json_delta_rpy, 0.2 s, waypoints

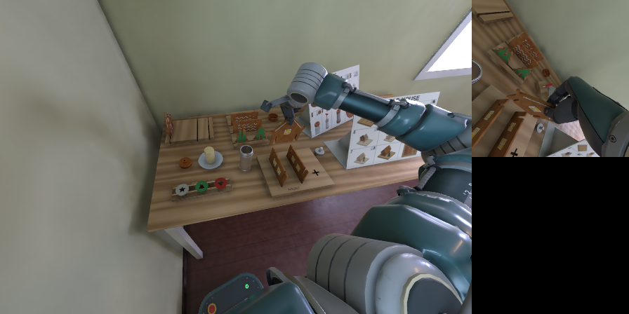R 475 -438 242, -8 -34 -94, 97 -26 1, 1, tips 14 37 125, 17 53 124, 4 53 125, -10 40 66, -21 39 59. Base. Head -26 49. Camera 122 -41 599, 59 -29 -75, -44 -90 0

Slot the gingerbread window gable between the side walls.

{"arm": {"position": {"x": -5.8, "y": 1.1, "z": -19.8}, "rotation": {"roll": 0.1, "pitch": 0.4, "yaw": 0.1}, "grip": 0.00, "thumb": {"thumb_x": 2.8, "thumb_y": 22.4, "thumb_z": -8.7}, "index": {"index_x": 2.0, "index_y": -14.5, "index_z": -6.5}, "middle": {"middle_x": -0.2, "middle_y": -5.7, "middle_z": -2.6}, "ring": {"ring_x": -0.1, "ring_y": 0.1, "ring_z": -0.3}, "little": {"little_x": 0.3, "little_y": 0.0, "little_z": 0.0}}, "base": {"forward": 0.7, "left": -0.3, "turn_left": 0.1}, "head": {"pan": 0.6, "tilt": -0.5}}
